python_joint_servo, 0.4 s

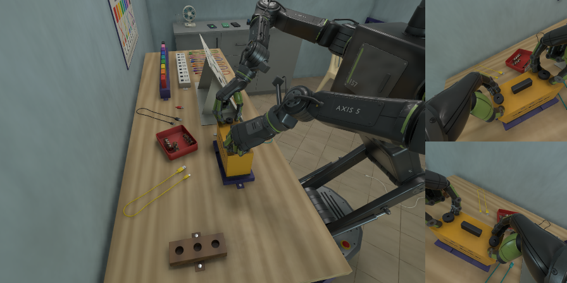R joints 105 40 -110 112 63 -52 89, 509 -69 140, -3 30 -95, 100 4 -2, 32, tips 15 24 124, 24 70 125, 6 71 125, -10 41 64, -22 40 57. L joints 110 38 -116 112 63 -47 91, 509 71 139, -2 -30 -95, -100 6 0, 32, tips 15 -23 124, 24 -70 125, 6 -71 125, -10 -40 64, -22 -40 57. Torso joints 370. Base. Camera 671 503 566, -13 -73 -67, -98 18 0
right.servo_j([1.835, 0.690, -1.912, 1.950, 1.093, -0.904, 1.552])
right.gripper.move(0.032)
right.move_thumb(0.015, 0.024, 0.124)
right.move_index(0.024, 0.070, 0.125)
right.move_middle(0.006, 0.071, 0.125)
right.move_ring(-0.010, 0.041, 0.064)
right.move_little(-0.022, 0.040, 0.057)
left.servo_j([1.927, 0.670, -2.032, 1.957, 1.097, -0.817, 1.580])
left.gripper.move(0.032)
left.move_thumb(0.015, -0.023, 0.124)
left.move_index(0.024, -0.070, 0.125)
left.move_middle(0.006, -0.071, 0.125)
left.move_ring(-0.010, -0.040, 0.064)
left.move_little(-0.022, -0.040, 0.057)
torso.move(0.370)
base.move(0.000, 0.000, 0.000)

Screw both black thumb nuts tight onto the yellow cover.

right.servo_j([1.808, 0.728, -1.910, 1.762, 1.660, -0.653, 0.586])
right.move_index(0.024, 0.069, 0.125)
right.move_middle(0.006, 0.072, 0.126)
right.move_ring(-0.010, 0.041, 0.066)
right.move_little(-0.022, 0.040, 0.058)
left.servo_j([1.890, 0.427, -1.951, 1.948, 1.061, -1.427, 2.391])
left.move_thumb(0.015, -0.024, 0.124)
left.move_ring(-0.010, -0.040, 0.066)
left.move_little(-0.022, -0.040, 0.058)
